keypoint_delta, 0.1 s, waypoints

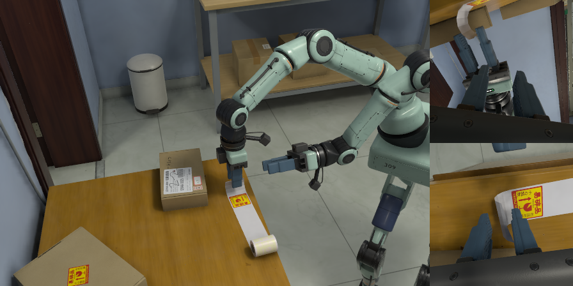R 11 828 937, 0 100 0, 27 0 -96, 30. L 108 774 920, -97 0 -26, 23 -47 -85, 35. Camera 875, -3 60 80, 100 6 0

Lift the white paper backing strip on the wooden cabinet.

R501505500500500499499500499 L500499500501501500501501500
